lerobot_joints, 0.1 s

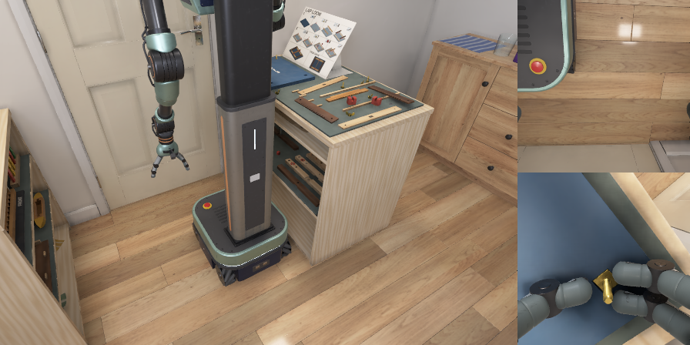R joints 21 13 61 15 -85 -59, 516 -334 827, -2 5 -100, 61 79 3, 13, tips 0 -17 130, 12 14 131, -12 13 131. L joints -32 4 66 0 -35 -89, 81 285 608, 0 6 -100, 3 100 6, 126, tips 0 75 145, 12 -74 147, -12 -74 147. Torso joints 857. Base. Camera -1067 512 1480, 67 -40 -62, -51 -86 0
{"right_j1.pos": 21.4, "right_j2.pos": 12.6, "right_j3.pos": 61.5, "right_j4.pos": 14.7, "right_j5.pos": -84.9, "right_j6.pos": -58.5, "right_grip.pos": 11, "right_thumb_x.pos": 0.0, "right_thumb_y.pos": -16.9, "right_thumb_z.pos": 129.6, "right_index_x.pos": 11.5, "right_index_y.pos": 14.2, "right_index_z.pos": 130.6, "right_middle_x.pos": -11.5, "right_middle_y.pos": 12.8, "right_middle_z.pos": 130.6, "left_j1.pos": -31.8, "left_j2.pos": 4.0, "left_j3.pos": 66.2, "left_j4.pos": -0.1, "left_j5.pos": -34.7, "left_j6.pos": -89.3, "left_grip.pos": 100, "left_thumb_x.pos": 0.0, "left_thumb_y.pos": 75.1, "left_thumb_z.pos": 145.4, "left_index_x.pos": 11.5, "left_index_y.pos": -74.1, "left_index_z.pos": 146.5, "left_middle_x.pos": -11.5, "left_middle_y.pos": -74.1, "left_middle_z.pos": 146.5, "t1.pos": 857.5, "forward.pos": 0.0, "left.pos": 0.0, "turn_left.pos": 0.0}

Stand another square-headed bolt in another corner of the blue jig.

{"right_j1.pos": 21.4, "right_j2.pos": 12.6, "right_j3.pos": 61.5, "right_j4.pos": 14.8, "right_j5.pos": -84.9, "right_j6.pos": -58.5, "right_grip.pos": 14, "right_thumb_x.pos": 0.0, "right_thumb_y.pos": -18.4, "right_thumb_z.pos": 129.5, "right_index_x.pos": 11.5, "right_index_y.pos": 16.2, "right_index_z.pos": 130.6, "right_middle_x.pos": -11.5, "right_middle_y.pos": 17.0, "right_middle_z.pos": 130.6, "left_j1.pos": -31.7, "left_j2.pos": 4.0, "left_j3.pos": 66.2, "left_j4.pos": -0.1, "left_j5.pos": -34.7, "left_j6.pos": -89.3, "left_grip.pos": 100, "left_thumb_x.pos": 0.0, "left_thumb_y.pos": 75.2, "left_thumb_z.pos": 145.4, "left_index_x.pos": 11.5, "left_index_y.pos": -74.1, "left_index_z.pos": 146.5, "left_middle_x.pos": -11.5, "left_middle_y.pos": -74.1, "left_middle_z.pos": 146.5, "t1.pos": 857.5, "forward.pos": -0.1, "left.pos": 0.1, "turn_left.pos": 0.0}
